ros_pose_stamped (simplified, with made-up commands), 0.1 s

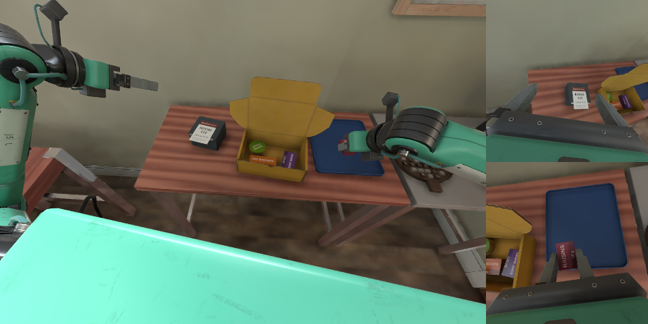R 540 -219 104, 52 12 -84, 23 -97 0, 32. L 496 365 266, 74 -29 -61, -28 -95 12, 110. Base. Camera 124 15 532, 57 12 -81, 20 -98 0
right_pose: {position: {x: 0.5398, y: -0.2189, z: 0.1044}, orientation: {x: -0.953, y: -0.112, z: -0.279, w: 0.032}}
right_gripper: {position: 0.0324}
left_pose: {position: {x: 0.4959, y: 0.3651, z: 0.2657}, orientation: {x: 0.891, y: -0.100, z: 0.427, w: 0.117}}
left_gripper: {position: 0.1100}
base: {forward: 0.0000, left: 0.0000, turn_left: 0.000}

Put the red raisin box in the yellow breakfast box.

right_pose: {position: {x: 0.5201, y: -0.1749, z: 0.1106}, orientation: {x: -0.958, y: -0.066, z: -0.277, w: 0.014}}
right_gripper: {position: 0.0278}
left_pose: {position: {x: 0.4961, y: 0.3653, z: 0.2655}, orientation: {x: 0.891, y: -0.100, z: 0.427, w: 0.116}}
